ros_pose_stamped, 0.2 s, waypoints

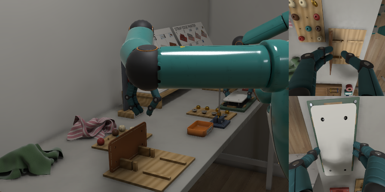R 392 -541 45, 0 1 -100, 100 -2 0, 81, tips 0 -51 145, 12 47 147, -12 47 147. L 496 143 159, 0 0 -100, -100 3 0, 20, tips 0 19 145, 12 -18 146, -12 -18 146. Base. Camera -17 1016 484, 49 -83 -27, -87 -50 -3
right_pose: {position: {x: 0.3917, y: -0.5411, z: 0.0448}, orientation: {x: -0.715, y: -0.699, z: -0.005, w: 0.004}}
right_gripper: {position: 0.0811}
right_thumb: {thumb_x: 0.0000, thumb_y: -0.0509, thumb_z: 0.1453}
right_index: {index_x: 0.0115, index_y: 0.0472, index_z: 0.1466}
right_middle: {middle_x: -0.0115, middle_y: 0.0474, middle_z: 0.1466}
left_pose: {position: {x: 0.4964, y: 0.1429, z: 0.1588}, orientation: {x: -0.697, y: 0.717, z: 0.001, w: 0.001}}
left_gripper: {position: 0.0196}
left_thumb: {thumb_x: 0.0000, thumb_y: 0.0191, thumb_z: 0.1451}
left_index: {index_x: 0.0115, index_y: -0.0178, index_z: 0.1462}
left_middle: {middle_x: -0.0115, middle_y: -0.0176, middle_z: 0.1462}
base: {forward: 0.0000, left: 0.0000, turn_left: 0.000}

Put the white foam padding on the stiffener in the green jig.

right_pose: {position: {x: 0.3918, y: -0.5411, z: 0.0347}, orientation: {x: -0.715, y: -0.699, z: -0.005, w: 0.004}}
right_gripper: {position: 0.0667}
right_thumb: {thumb_x: 0.0000, thumb_y: -0.0446, thumb_z: 0.1453}
right_index: {index_x: 0.0115, index_y: 0.0417, index_z: 0.1466}
right_middle: {middle_x: -0.0115, middle_y: 0.0418, middle_z: 0.1466}
left_pose: {position: {x: 0.4968, y: 0.1430, z: 0.1590}, orientation: {x: -0.698, y: 0.717, z: 0.001, w: 0.001}}
left_gripper: {position: 0.0198}
left_thumb: {thumb_x: 0.0000, thumb_y: 0.0182, thumb_z: 0.1448}
left_index: {index_x: 0.0115, index_y: -0.0174, index_z: 0.1462}
left_middle: {middle_x: -0.0115, middle_y: -0.0172, middle_z: 0.1462}
base: {forward: 0.0002, left: 0.0005, turn_left: 0.000}
